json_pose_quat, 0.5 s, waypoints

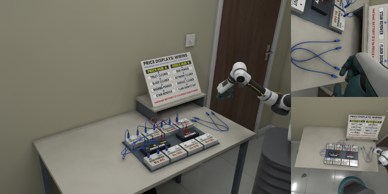R 425 -419 167, -14 -43 -89, 87 38 -32, 9, tips 18 29 107, 18 64 108, 6 43 74, -10 40 66, -22 40 60. Base. Camera 159 1202 899, 41 -81 -42, -89 -46 2
{"arm": {"position": [0.425, -0.419, 0.167], "rotation": [0.057, 0.508, 0.829, -0.227], "gripper": 0.009, "thumb": [0.018, 0.029, 0.107], "index": [0.018, 0.064, 0.108], "middle": [0.006, 0.043, 0.074], "ring": [-0.010, 0.040, 0.066], "little": [-0.022, 0.040, 0.060]}, "base": [0.000, 0.000, 0.000]}

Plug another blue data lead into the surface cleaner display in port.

{"arm": {"position": [0.509, -0.398, 0.116], "rotation": [0.079, 0.264, 0.952, -0.137], "thumb": [0.018, 0.029, 0.106], "index": [0.017, 0.064, 0.108], "ring": [-0.010, 0.040, 0.065], "little": [-0.022, 0.040, 0.059]}}
